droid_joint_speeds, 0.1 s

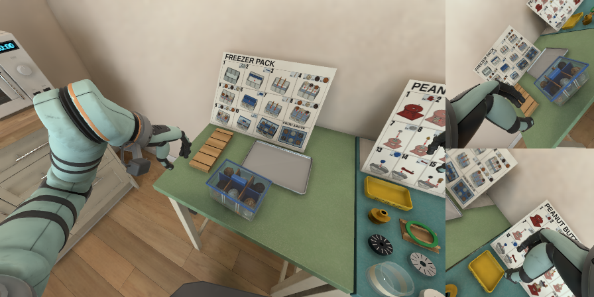R joints 129 105 -122 117 -120 63 -146, 482 -402 192, 0 0 -100, 99 -17 0, 26, tips 12 13 105, 13 65 105, 5 37 62. L joints 50 45 -6 144 135 -160 116, 376 174 200, 1 0 -100, -92 39 -1, 29, tips 13 -19 104, 20 -61 105, 5 -60 105. Torso joints 234. Base. Camera 148 16 499, 68 15 -72, 19 -98 -3

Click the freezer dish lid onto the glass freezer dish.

[0.00, 0.00, 0.00, 0.00, 0.00, 0.00, 0.00, 0.68, 0.000, 0.000, 0.000, 0.000, 0.000, 0.000, 0.000, 0.000, 0.000, -0.03, -0.02, 0.03, 0.02, 0.00, -0.03, 0.00, 0.64, 0.000, 0.000, 0.000, 0.000, 0.000, 0.000, 0.000, 0.000, 0.000, 0.001, 0.000, 0.000, 0.00]
